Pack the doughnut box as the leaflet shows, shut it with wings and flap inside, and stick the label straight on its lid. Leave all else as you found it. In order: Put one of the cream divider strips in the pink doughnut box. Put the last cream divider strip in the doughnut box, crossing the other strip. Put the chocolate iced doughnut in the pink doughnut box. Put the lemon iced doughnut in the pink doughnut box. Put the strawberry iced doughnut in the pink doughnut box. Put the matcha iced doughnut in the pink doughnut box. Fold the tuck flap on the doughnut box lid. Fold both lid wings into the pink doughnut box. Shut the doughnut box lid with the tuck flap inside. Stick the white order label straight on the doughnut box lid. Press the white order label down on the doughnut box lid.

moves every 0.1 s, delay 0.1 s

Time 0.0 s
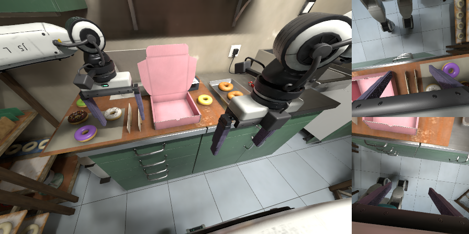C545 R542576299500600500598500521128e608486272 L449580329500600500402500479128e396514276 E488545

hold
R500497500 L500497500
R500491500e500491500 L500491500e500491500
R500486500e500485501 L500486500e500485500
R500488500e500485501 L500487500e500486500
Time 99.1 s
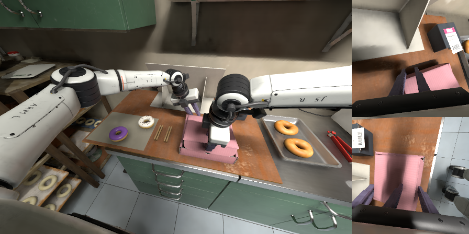C542 R531595323506597525479526406051e591509273 L526607375545588515587461470030e436534321 E516542

R501493505
R501494506
R502495507501500500500
R502498508
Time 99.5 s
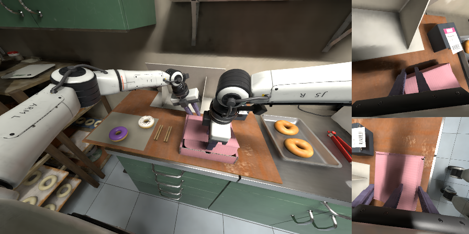C542 R531593323506597523480524405052e591509273 L526606375545588515587461470030e436534321 E516542

R502500508502500500500
R501502507
R501504506
R501504505503500500500
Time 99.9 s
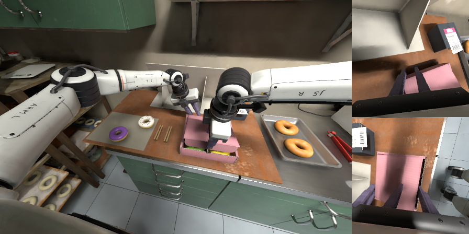C542 R531593325505597523480524405052e591509273 L526607376545588515587461470030e436534321 E516542

R501504504
R501503503
R501502503
hold
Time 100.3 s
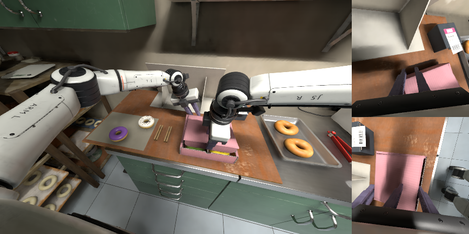C542 R531595325505597524480525405052e591510273 L526607376545588515587461470030e436534321 E516542

hold
R501500504
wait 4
R501499503498500500500
R501498501494500501500
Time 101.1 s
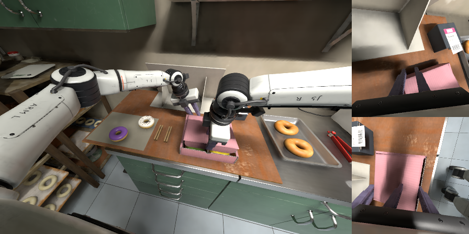C542 R531596325505597524480525405052e591510273 L526607376545588515587461470030e436534321 E516542

R500497498490500502500
R499496495487500502500
R499495493486500503500
R498496493487500503500
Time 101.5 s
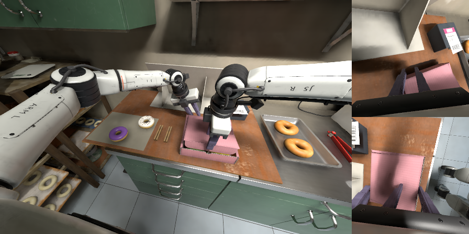C542 R531595324503599513480514403053e590512275 L526606375545588515587461470030e436534321 E516542

R499498495492500502500
R499500497496500501500
R499504498500500500500
R499507499502500499500
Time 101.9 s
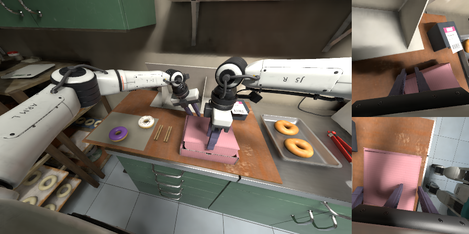C542 R531593322500600498480498402051e589514276 L526607375545588514587461470030e436534321 E516542

R500509500503500499500
R500510500
R500510501501500500500
R501510502
